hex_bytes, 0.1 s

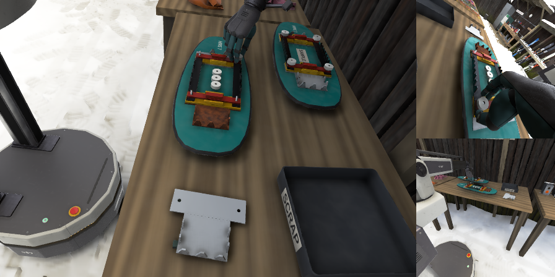R 138 417 745, 0 100 0, -61 0 -79, 31, tips 15 24 122, 23 71 123, 7 71 123, -9 31 79, -18 32 70. Base. Camera 1338, 8 73 68, 99 -10 0

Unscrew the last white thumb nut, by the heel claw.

800800800800800800AC8801813800800800800800800800800800800800800800800800800
